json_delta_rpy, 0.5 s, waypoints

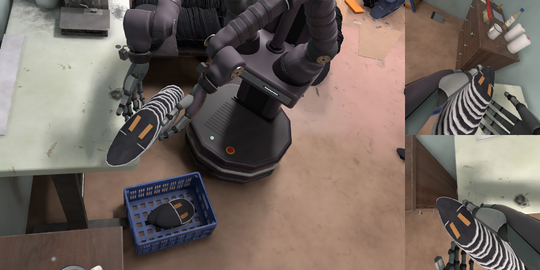R 745 -87 926, 14 81 -57, 24 -58 -77, 23, tips 77 99 97, 32 133 131, 5 142 139, -21 134 133, -47 113 114. L 708 -78 921, 39 -81 -44, -57 -59 58, 24, tips 77 -100 97, 29 -135 130, 9 -142 140, -19 -131 134, -47 -113 114. Camera 1282 322 1739, -56 -23 -80, -58 80 17

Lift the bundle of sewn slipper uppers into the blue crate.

{"right": {"position": {"x": -54.7, "y": 120.8, "z": -65.0}, "rotation": {"roll": 2.7, "pitch": 0.4, "yaw": 15.7}, "grip": 0.08, "thumb": {"thumb_x": 0.4, "thumb_y": 0.0, "thumb_z": 0.3}, "index": {"index_x": 1.2, "index_y": -11.8, "index_z": 5.7}, "middle": {"middle_x": -0.2, "middle_y": -2.6, "middle_z": 1.5}, "ring": {"ring_x": -0.9, "ring_y": -5.4, "ring_z": 2.6}, "little": {"little_x": 0.0, "little_y": -1.9, "little_z": 2.0}}, "left": {"position": {"x": -50.2, "y": 88.0, "z": -66.6}, "rotation": {"roll": -2.2, "pitch": 0.3, "yaw": 12.6}, "grip": 0.07, "thumb": {"thumb_x": 0.0, "thumb_y": -0.1, "thumb_z": -0.1}, "index": {"index_x": 3.0, "index_y": 2.0, "index_z": 1.0}, "middle": {"middle_x": 0.0, "middle_y": 28.9, "middle_z": 11.2}, "ring": {"ring_x": -2.8, "ring_y": -3.3, "ring_z": -1.2}, "little": {"little_x": 0.6, "little_y": 0.3, "little_z": 0.4}}}
